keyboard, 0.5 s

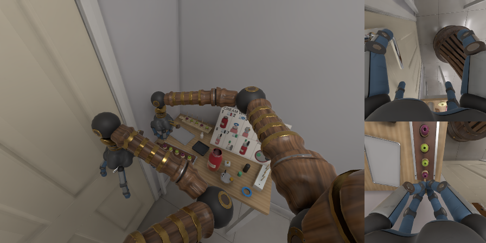R -116 678 583, 0 100 -1, -96 0 -26, 0, tips 0 -7 179, 8 1 179, 0 10 180, -9 1 178. L -239 589 312, 0 100 0, 98 0 19, 195, tips 0 110 179, 110 0 179, 0 -110 179, -110 0 179. Base. Camera 810, 0 68 73, 100 0 0

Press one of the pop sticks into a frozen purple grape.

R> a5 f5 w3 thumb 0 1 -1 middle 0 0 -1
